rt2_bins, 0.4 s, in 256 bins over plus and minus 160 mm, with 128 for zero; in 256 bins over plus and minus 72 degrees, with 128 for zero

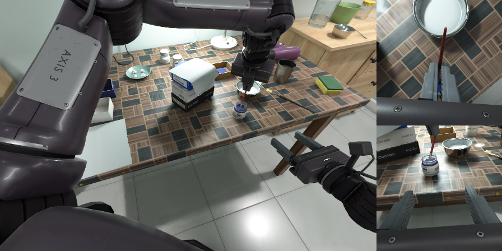R 502 -81 85, 69 67 -27, 70 -72 0, 68. L 653 76 111, 36 0 -93, 0 -100 0, 4. Camera 125 34 474, 58 30 -75, 45 -89 0

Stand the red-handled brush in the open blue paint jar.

0 128 128 128 128 128 128 97 128 128 128 127 128 128 157
